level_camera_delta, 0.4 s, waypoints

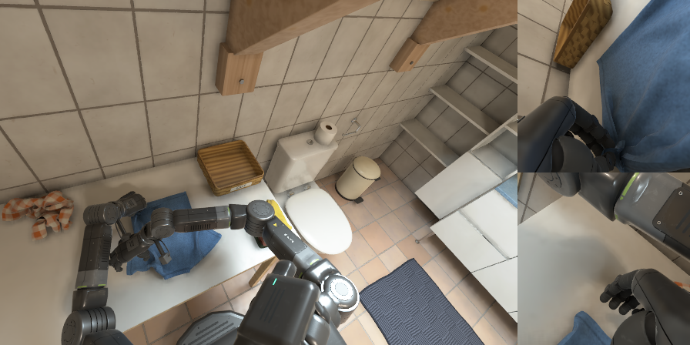R -213 942 297, -3 100 -2, -89 -3 -45, 64, tips 15 8 125, 21 88 126, 4 87 125, -12 86 122, -27 86 110. L -265 964 504, -20 94 28, -69 7 -72, 0, tips 15 -41 123, 20 -56 125, 4 -54 125, -12 -50 122, -27 -52 110. Base. Camera 994, 18 76 62, 97 -23 0

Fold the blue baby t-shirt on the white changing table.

R501501502500501500489t500506500i500493500m500494500r500494500l500500499 L500500500498500499501t501492497i500507498m500501499r500500500l499499500 B500500500
